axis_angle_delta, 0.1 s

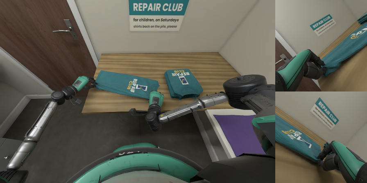R 409 -159 31, 50 -20 -84, 78 -31 54, 1, tips 11 36 124, 20 51 126, 6 53 127, -12 49 122, -28 51 110. L 573 219 35, 51 -35 -79, -64 46 -62, 1, tips 17 -36 125, 23 -52 126, 4 -52 126, -13 -50 122, -28 -51 110. Base. Head -9 49. Camera 112 -12 530, 58 -10 -81, -15 -99 1

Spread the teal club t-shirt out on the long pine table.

right position: -0.1 0.0 0.2; gripper: 3.7; thumb: 0.3 -2.0 0.1; index: 0.1 2.7 0.1; middle: -0.2 2.1 -0.1; ring: -0.1 2.3 0.0; little: 0.0 2.6 0.0
left position: -0.1 0.1 0.3; rotation: 0.55 -0.81 0.20 0.1; gripper: 3.6; thumb: -0.2 1.9 0.0; index: -0.2 -2.5 0.0; middle: 0.0 -2.3 0.0; ring: 0.0 -2.5 0.1; little: 0.0 -2.3 0.0
base: 0.0 0.0 0.0
